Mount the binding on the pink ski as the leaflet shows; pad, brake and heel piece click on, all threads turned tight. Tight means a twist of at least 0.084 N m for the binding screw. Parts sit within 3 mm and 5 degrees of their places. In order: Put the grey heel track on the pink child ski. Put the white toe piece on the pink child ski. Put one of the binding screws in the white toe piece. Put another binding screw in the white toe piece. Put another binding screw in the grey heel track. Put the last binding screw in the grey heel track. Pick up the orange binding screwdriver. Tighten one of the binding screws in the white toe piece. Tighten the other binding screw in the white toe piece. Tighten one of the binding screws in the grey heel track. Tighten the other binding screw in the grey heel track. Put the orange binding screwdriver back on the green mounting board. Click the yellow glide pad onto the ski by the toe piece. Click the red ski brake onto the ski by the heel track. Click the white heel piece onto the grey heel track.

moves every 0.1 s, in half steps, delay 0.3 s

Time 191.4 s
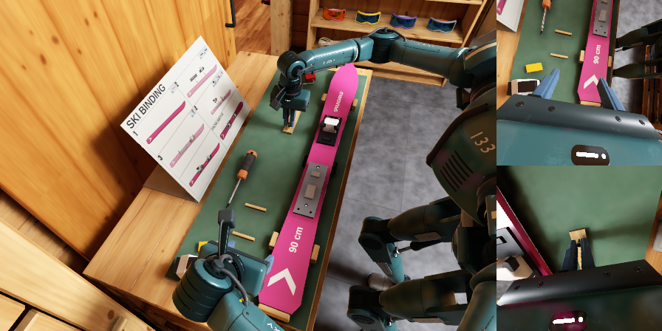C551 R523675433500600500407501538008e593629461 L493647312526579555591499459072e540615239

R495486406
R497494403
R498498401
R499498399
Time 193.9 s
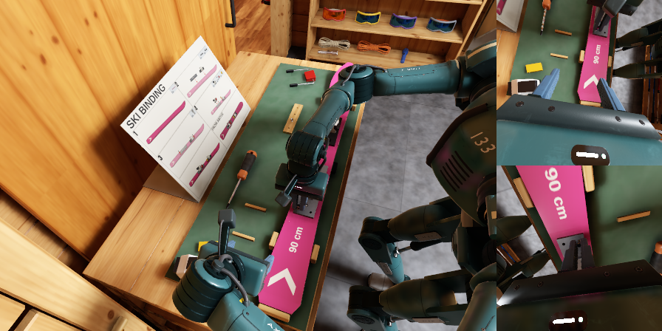C551 R521671353500600499407500538008e563627415 L493647312526579555591499459072e540615239

hold
R500502500
R500504500500500500514
R500504500
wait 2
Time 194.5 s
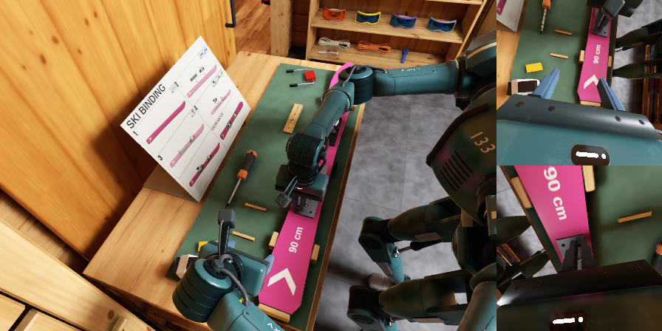C551 R521672353500600499407500538008e563628415 L493647312526579555591499459072e540615239

hold
hold
R500486504
R501474516
R503476544
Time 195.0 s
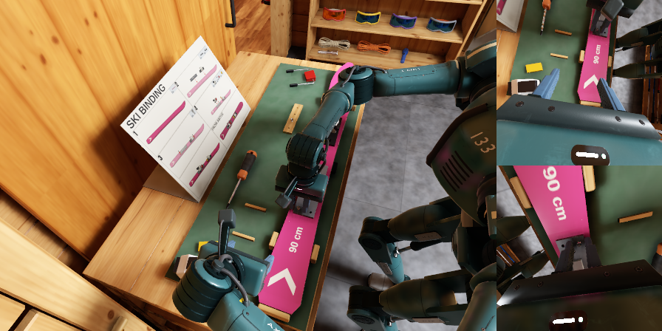C551 R521672353500600499407500538022e563628415 L493647312526579555591499459072e540615239

R504488573
R504496591
R506500597
R507502599
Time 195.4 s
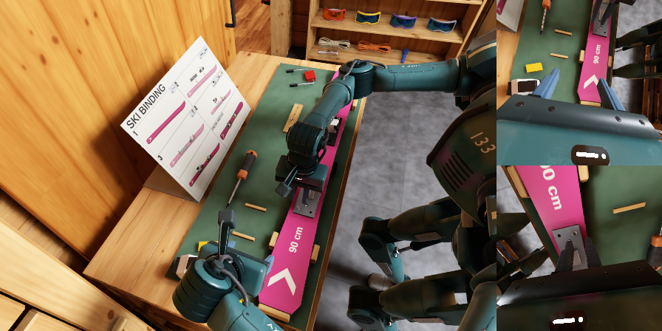C551 R522668359499600500407500538022e564626419 L493647312526579556591499459072e540615239

R506504601
R507506604
R507506604
R507504604
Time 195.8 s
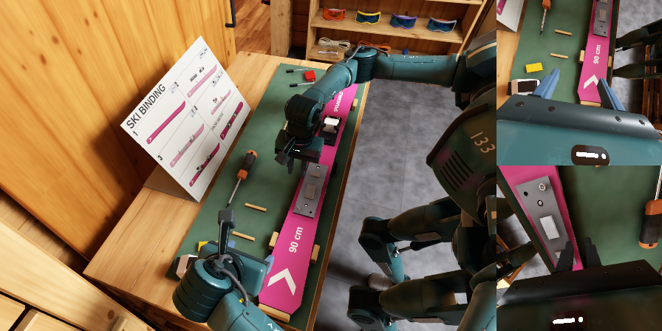C551 R523668380499600499407500538022e570627435 L493647312526579555591499459072e540615239

R507504604
R507504604
R507506604501500498500
R507506604
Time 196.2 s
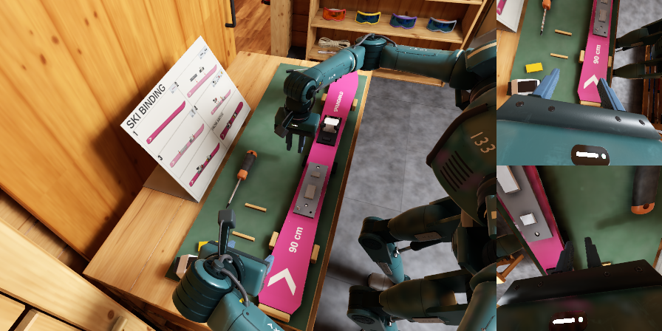C551 R524669403499600499407500538022e580627450 L493647312526579555591499459072e540615239

R506508601
R505510598
R505514589
R505518563
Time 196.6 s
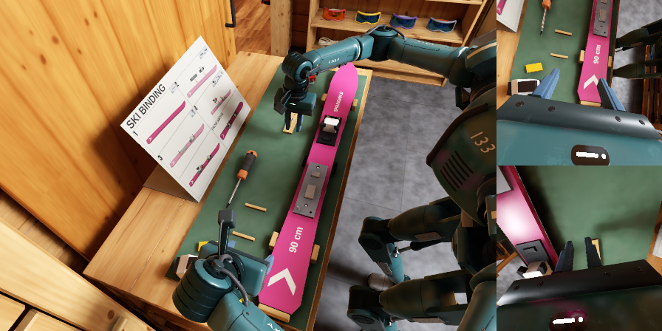C551 R525670425500600499407500538022e590626459 L493647312526579555591499459072e540615239

R504520533
R501514512
hold
hold
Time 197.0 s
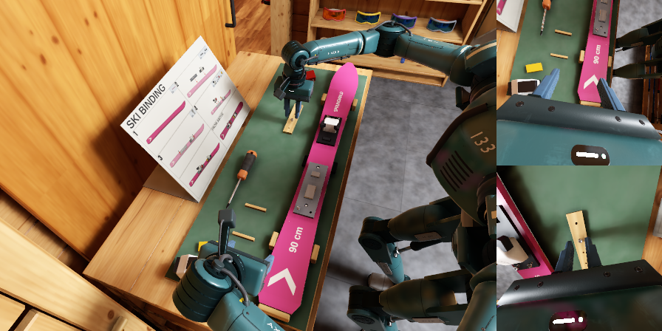C551 R526674441500600499407500538022e597627465 L493647312526579555591499459072e540615239

hold
R500508500
R501516498
R501522498
R498520499
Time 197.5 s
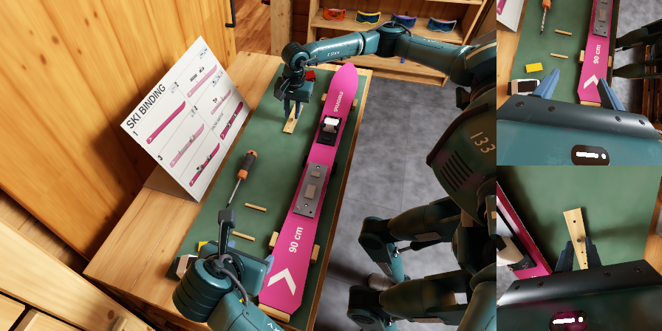C551 R526675442500600499407500538022e598627465 L493647312526579555591499459072e540615239

R498512499
hold
hold
R500498500500500500494
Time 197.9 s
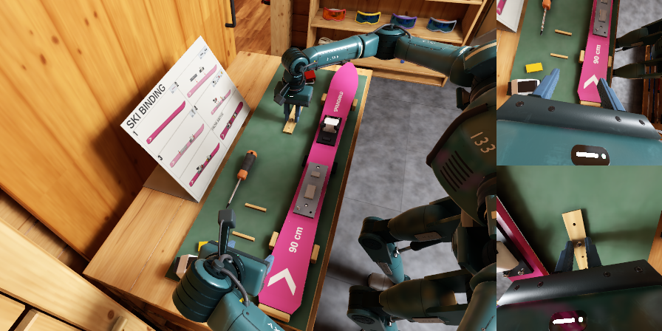C551 R526679442500600499407500538022e598629465 L493647312526579555591499459072e540615239

hold
R500500500500500500494
hold
R500500500500500500497
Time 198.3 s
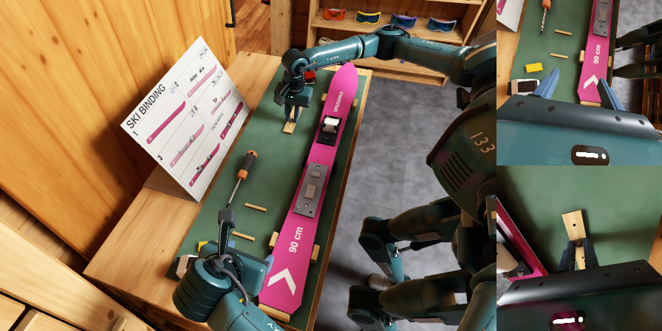C551 R526679442500600499407500538016e598629465 L493647312526579555591499459072e540615239

hold
R500500500500500500497
hold
hold
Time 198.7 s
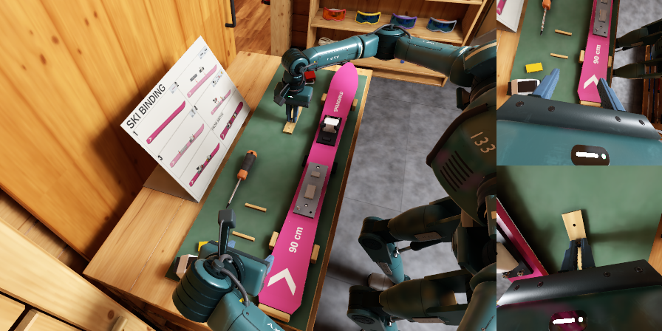C551 R526679442500600499407500538008e598629465 L493647312526579555591499459072e540615239

R500484500
R501464498
R500446487
R500440469
R500450442
R501466420
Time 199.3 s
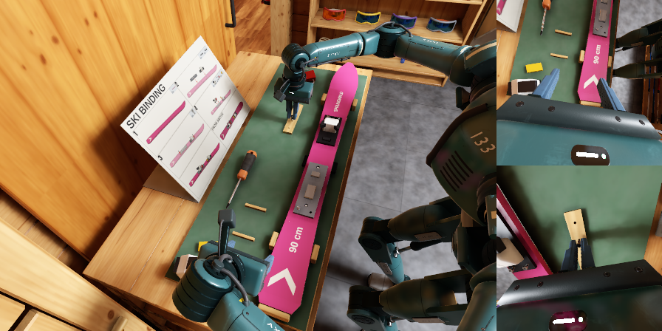C551 R526674442500600499407500538008e598627465 L493647312526579555591499459072e540615239

R501480407
R502490401
R503496399
R501498394
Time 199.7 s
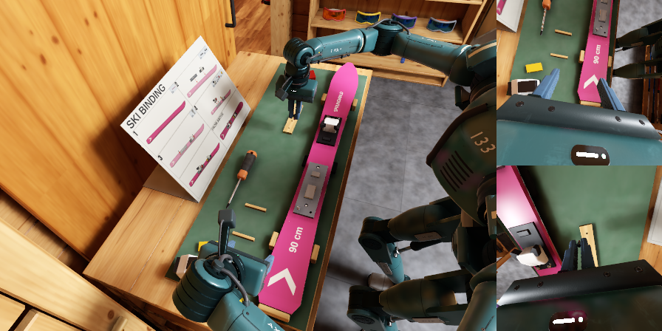C551 R527665428500600500407500538008e594624462 L493647312526579555591499459072e540615239

R501500395e452486456
R502500396e455480455
R502498396e454490448
R502500396
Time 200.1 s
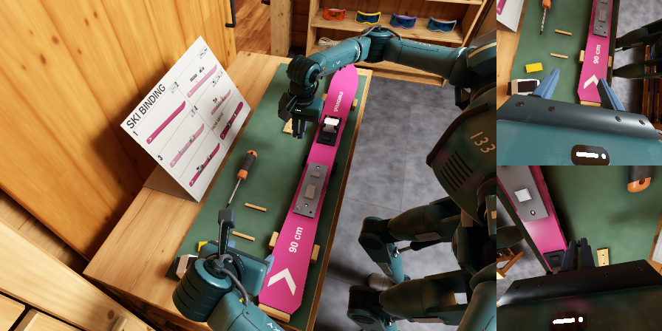C551 R527664406500600500407500538008e584624455 L493647312526579555591499459072e540615239

R501500398
R502500396
R502502396
R501504395
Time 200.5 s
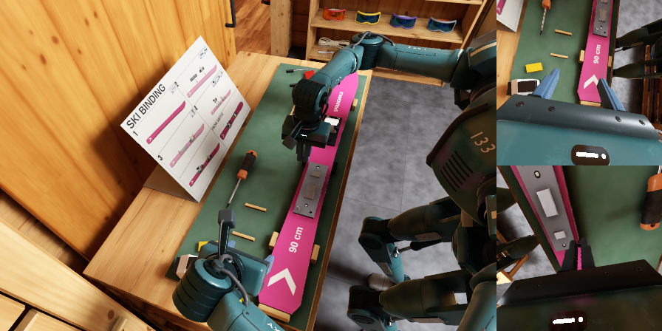C551 R528664383500600500407500538008e574622443 L493647312526579555591499459072e540615239

R501506400
R501510411
R502520441
R501524471
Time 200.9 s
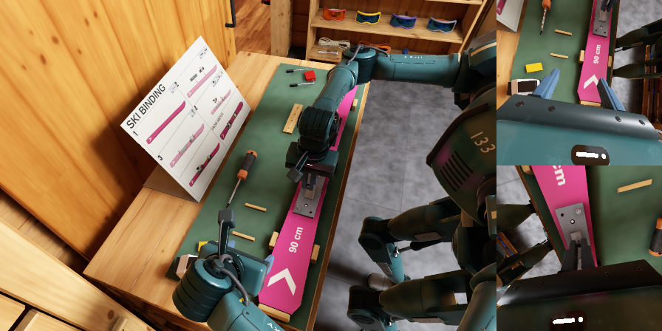C551 R528664360500600500407500538008e566621427 L493647312526579555591499459072e540615239

R501516489
hold
hold
R499500502
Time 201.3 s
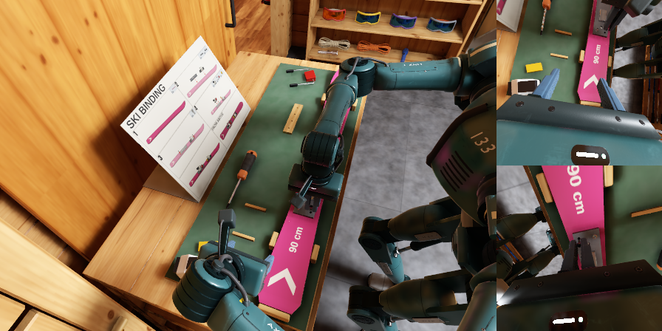C551 R529668349500600500407500538008e562623416 L493647312526579555591499459072e540615239

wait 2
R500506500
R502514501
R501516503
R500514500
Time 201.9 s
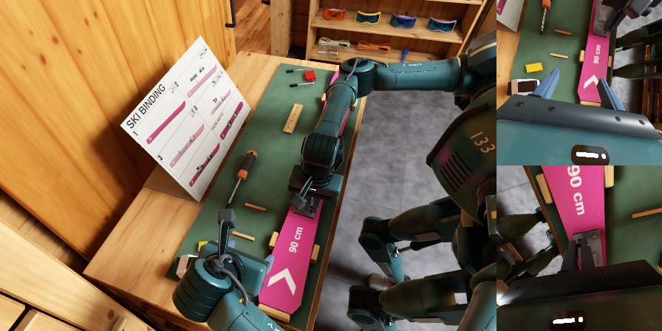C551 R529669349500600500407500538008e562623416 L493647312526579555591499459072e540615239

R500508500
hold
hold
hold
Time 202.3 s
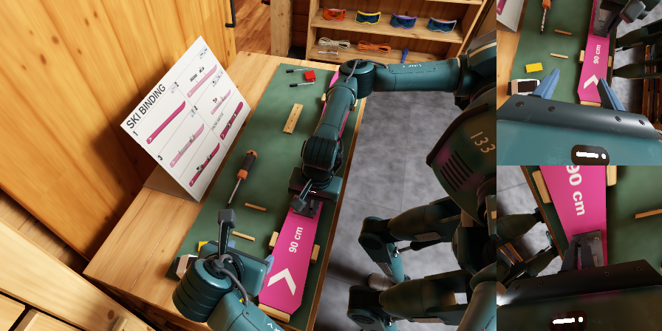C551 R529672350500600500407500538008e563624416 L493647312526579555591499459072e540615239

R500502500
R500506500500500500514
hold
hold
hold
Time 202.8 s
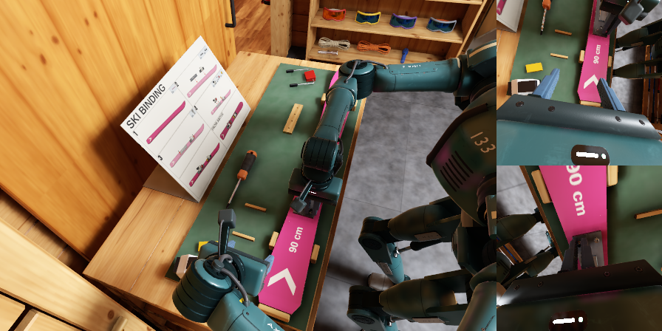C551 R529672350500600500407500538008e563625416 L493647312526579555591499459072e540615239

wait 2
R500486504500502500500 L499504515500500500474
R502472514497504501500 L498510535
R506468541493506505500 L495516560
R512472566491512509500 L492520579
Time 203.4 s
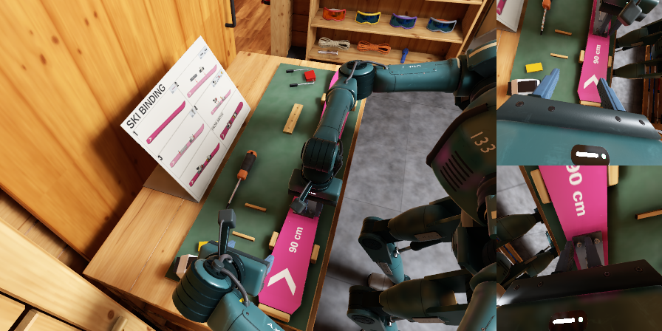C551 R529673350500600500407500538022e563625416 L493647312526579555591499459072e540615239

R515474583488516510500 L491524589
R516478590488516510500 L491526594
R516482593488516510500 L493526595
R517482596486516511500 L492526597e463502566
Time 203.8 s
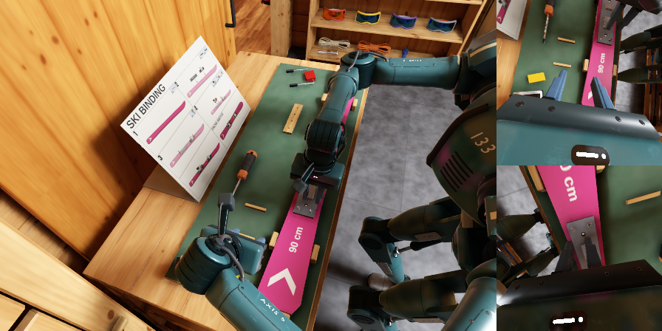C551 R530667358496600496410498543022e566623427 L492650324526579555591499459046e535616245

R518482598486516511500 L491526596
R518482598488518512500 L491524596
R516482597488518512500 L491524594
R516482599486516511500 L493526595
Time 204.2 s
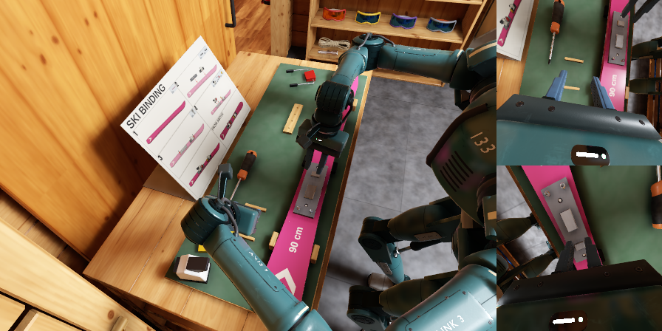C551 R534662378486598487416496554022e578625448 L490656344526579555591499458046e526617258

R517480600486518511500 L492528597
R518482598488518512500 L491528594
R516482599488516512500 L492528588
R517482600488516512500 L492530579
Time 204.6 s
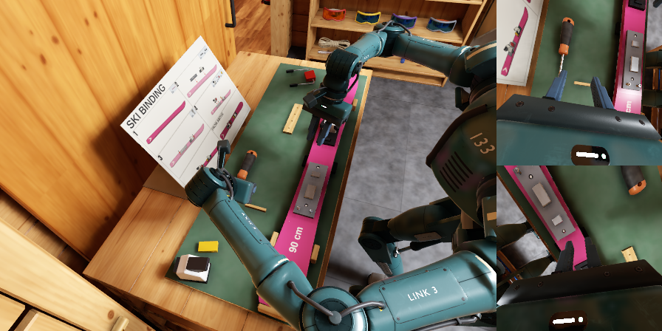C551 R537658400475595479424494565022e599626466 L488661365526579555591499458046e520619275

R517482600487518513500 L494528553
R517480600485518513500 L497526528
R517480600486518511500 L498516508
R516480602488518512500
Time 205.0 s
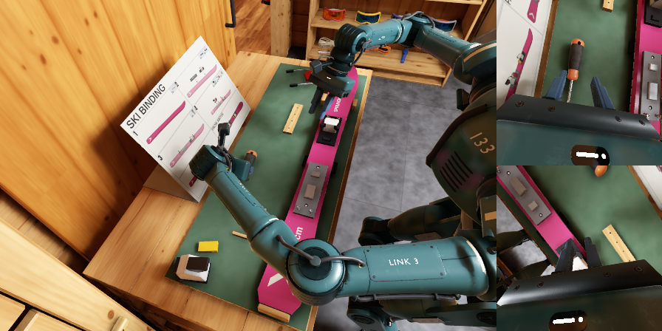C551 R541654421464590474433495574022e621626475 L487667384526579555591499458046e518622294

R516480599488518512500
R514482589488516512500
R512486571491512509500
R509492549495508506500
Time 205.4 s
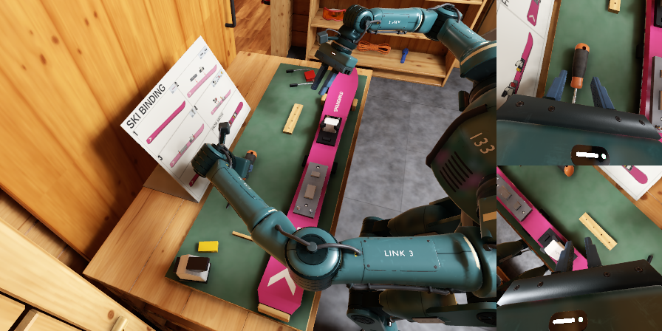C551 R545649443452583470444498583022e642623477 L486671388526579555591499459046e519624298

R504496524
hold
hold
R500500500
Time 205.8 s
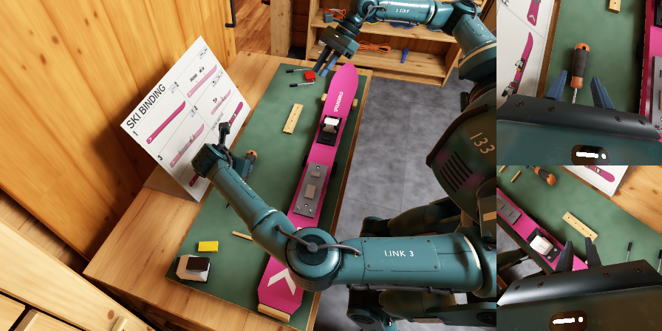C551 R547646459444577469452500588022e652620476 L486671388526579555591500459046e519624298

L500502500
L502512505500498500500
L505524512499494497500
L506534514
L505538513
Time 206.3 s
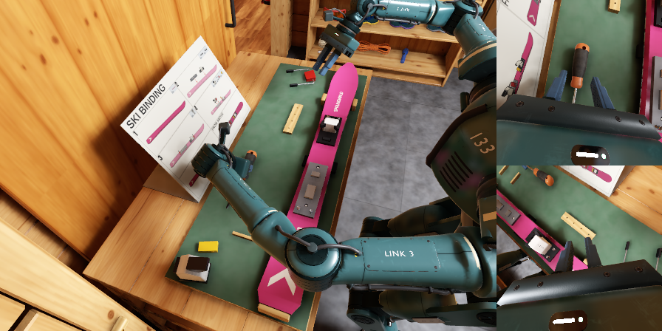C551 R547646460443576469453500588022e652620476 L486671388526579556591500459046e519624298

L505536512
L505530509500498500500
L503516504
L500506500
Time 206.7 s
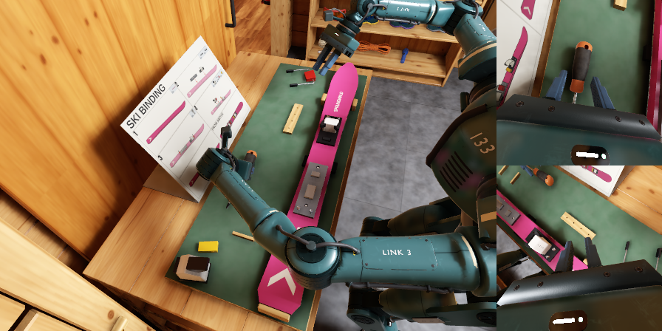C551 R547646460443576469453500588022e652620476 L487678390525579556592498461046e519628300

hold
hold
L500500500500500500460
L500500500500500500460
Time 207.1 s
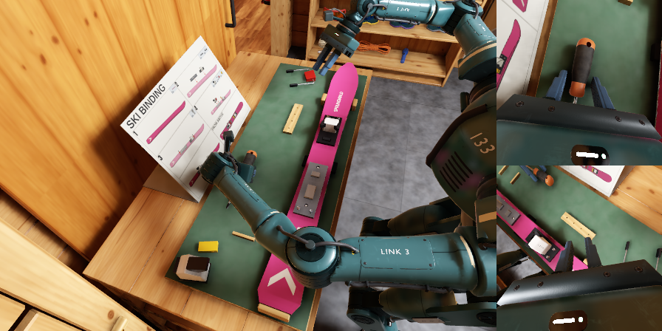C551 R547646460443576469453500588022e652620476 L488682392525579556592498462046e520630301

L500500500500500500460
L500500500500500500465
hold
hold
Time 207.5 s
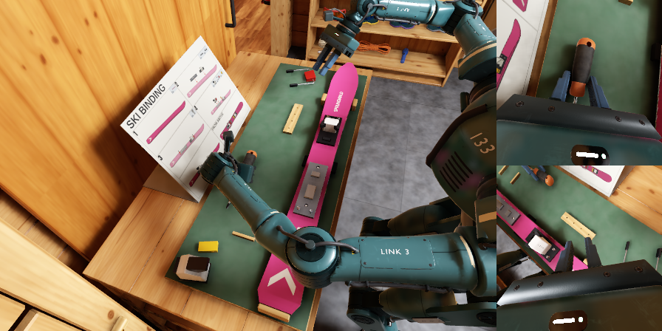C551 R547646460443576469453500588022e652620476 L488682392525579556592498462031e520630301

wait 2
R493490483497496501528 L504484500503500499500
R487480462497488501500 L512466499505500498500
R479466438499480502500 L528444498513500495500
R474454422498472504500e439502506 L546430498524500492500
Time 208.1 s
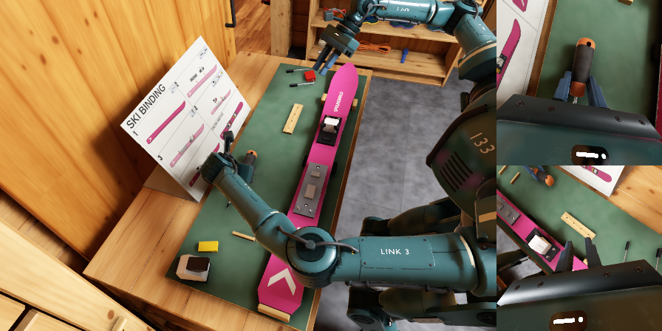C551 R547646459444576469452501588022e652620476 L488682392525579556592498462030e520630301

R470448412496468503500 L555422496530500488500
R470446407496468503500 L563420495534500486500
R469448409496470503500 L565422494534500486500e509508433
R469448409496468503500 L563420494533500487500
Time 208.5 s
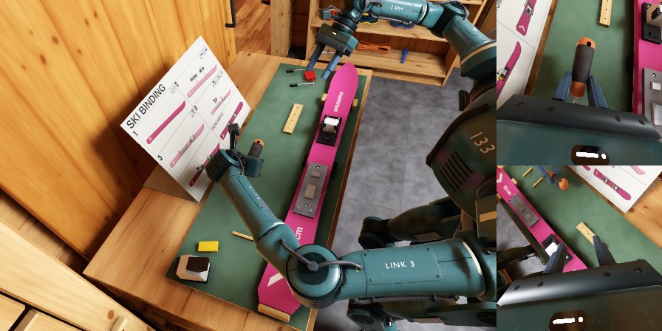C551 R542638445448575458438501579050e643621477 L495669391528570566592499462030e519628293

R469448409496468503500 L563418494533498487500
R471448410496468503500 L563420494534498486500
R471446410496468503500 L563420494534500486500
R472452417496472503500 L556426494530500488500
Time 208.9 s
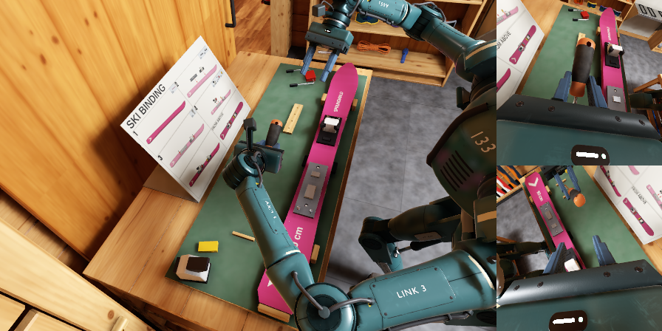C551 R536626425459573445421502562050e625621476 L509652390533549581593500463030e521629278

R479462434496478503500 L545442495524500492500
R486474455498484504500 L531460495519500494500
R493486479499492502500 L517478497
hold
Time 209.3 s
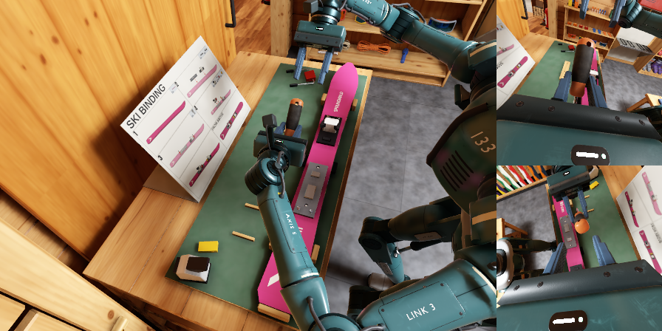C551 R530616407471571436409502542050e605618469 L522635389535526590593500464030e524633269

R500500500
hold
R499502497
R498510490499498502500
R495520479
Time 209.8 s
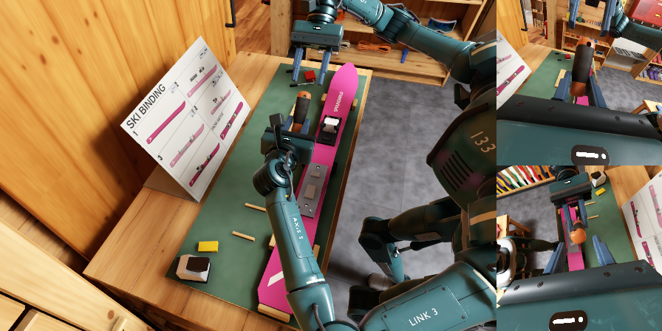C551 R529613402474571434407501537050e599617466 L525631388536519591593500464030e525635267

R492528471497498501500
R489534468
R487534467499500502500
R487534467
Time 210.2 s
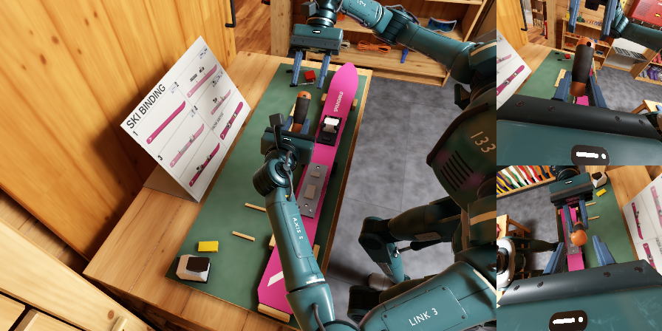C551 R528615400474570433407500537050e598618466 L525631388536519591593500464030e525635267

R490530471
R491526478
R494516486
hold
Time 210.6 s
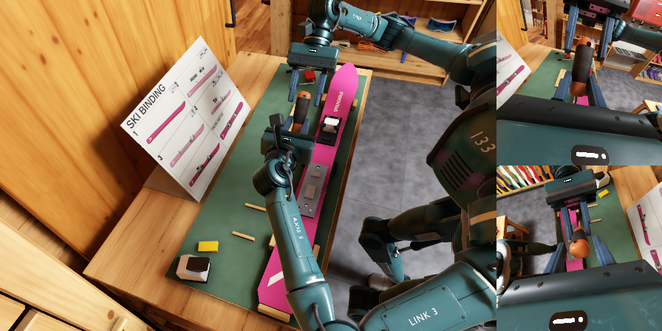C551 R526622393474569433407500536050e596622464 L525631388536519591593500464030e525635267

hold
R502498501500500500460
R502500501500500500460
R500500500500500500460
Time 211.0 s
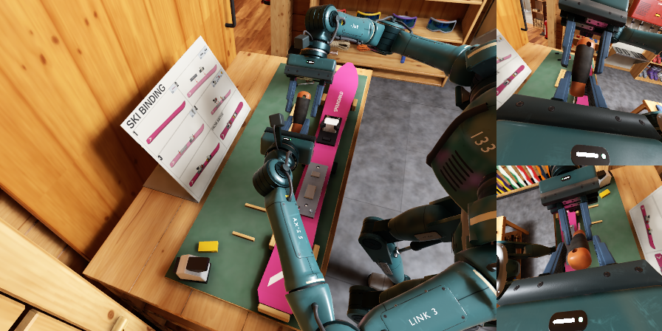C551 R524626390474569433407500536050e594624463 L525631388536519591593500464030e525635267

R499500502500500500463
hold
hold
hold
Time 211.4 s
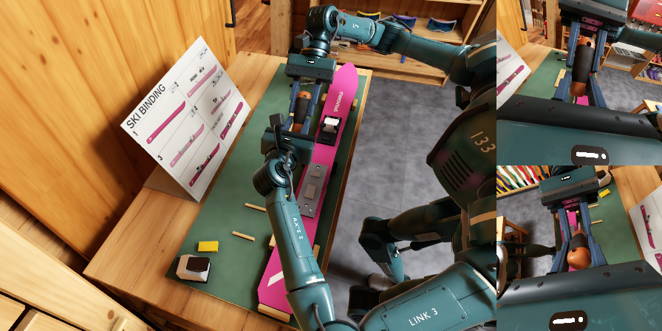C551 R525626390474569433407500536034e594624463 L525631388536519591593500463030e525635267

hold
L500500500500500500526
hold
hold
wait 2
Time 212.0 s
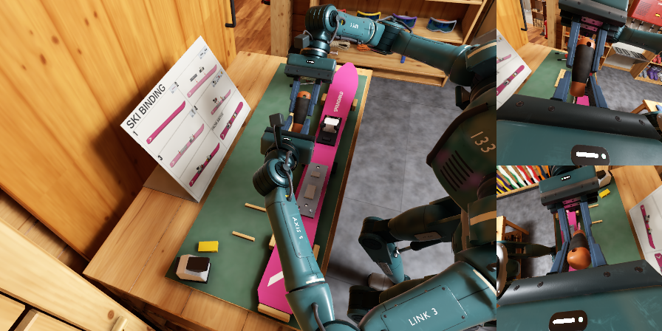C551 R524626390474569433407500536033e594624463 L525631388536519591593500464036e525635267

hold
L497498492
L491496478
L483492458
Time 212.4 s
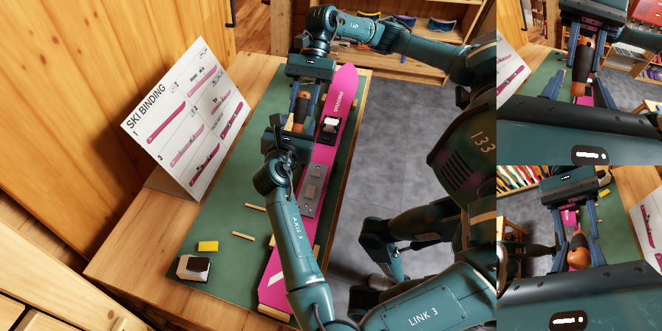C551 R524626390474569433407500536033e594624463 L525631388536519591593500464056e525635267

L477488442
L473492429496500503500
L469502422489502504500e521478448
R500492500 L465512418483502507500e519470452
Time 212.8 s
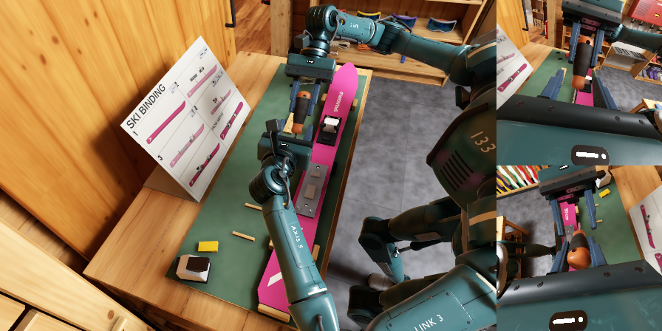C551 R524626390474569433407500536033e594624463 L523630382536519591593500464056e527634263

R502476501 L464520415478502509500
R508468511506494501500 L462524410472502511500
R522470529515484501500 L460528404470502512500
R531480542521476502500 L458532404470502512500
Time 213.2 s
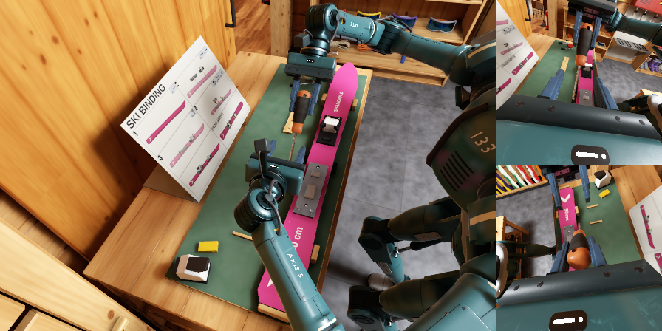C551 R525625390474569433407500536033e594623463 L516631365535529589593501463056e531630252

R534490548524474501500 L458534404469504514500
R534498548524474501500 L458532404467504513500
R532502547524476501500 L458532404467502513500
R531504549526474502500 L458530405469502514500
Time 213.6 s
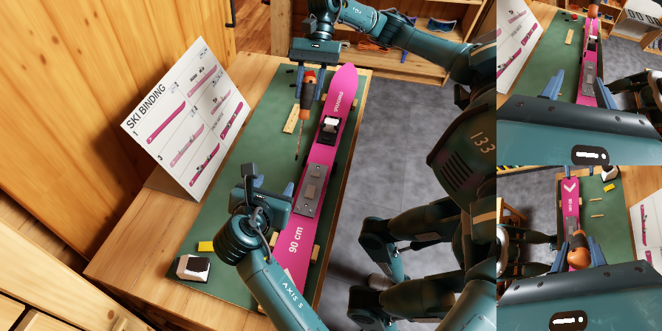C551 R530619397481577439403495524033e594618463 L507637344533550580592500462056e536625244

R533502550526474502500 L460530409470502512500
R533502550524474501500e519474512 L467524423473502509500e504484493
R531502549523476503500e527466513 L475518443480502508500
R531502549523476503500e527468513 L486510466488502505500
